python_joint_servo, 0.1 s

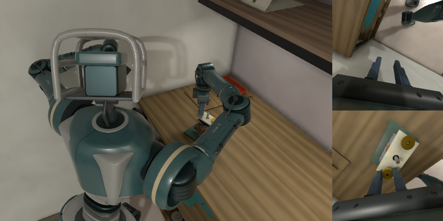R joints 99 4 -102 61 -77 85 -68, 543 3 140, 0 0 -100, -83 -56 0, 26. L joints 91 79 -70 126 103 -107 -52, 330 330 221, 0 0 -100, -99 17 0, 32. Torso joints 372. Base. Camera -341 -491 930, 62 49 -62, 62 -78 1
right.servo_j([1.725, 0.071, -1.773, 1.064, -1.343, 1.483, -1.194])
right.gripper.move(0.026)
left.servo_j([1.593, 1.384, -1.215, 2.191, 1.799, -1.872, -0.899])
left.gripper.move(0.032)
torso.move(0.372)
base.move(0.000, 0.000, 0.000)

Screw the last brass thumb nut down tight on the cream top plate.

right.servo_j([1.735, 0.073, -1.793, 1.072, -1.327, 1.465, -0.714])
right.gripper.move(0.016)
left.servo_j([1.593, 1.383, -1.215, 2.191, 1.800, -1.873, -0.899])
